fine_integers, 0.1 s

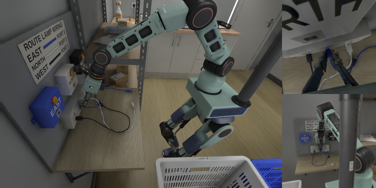R 702 52 946, 40 -4 -92, -10 -100 0, 15. Base. Camera 547 580 1426, -17 -76 -62, -98 16 7
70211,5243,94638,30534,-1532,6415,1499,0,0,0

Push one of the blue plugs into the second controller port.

70136,5299,94742,30541,-1530,6445,3019,-16,4,2
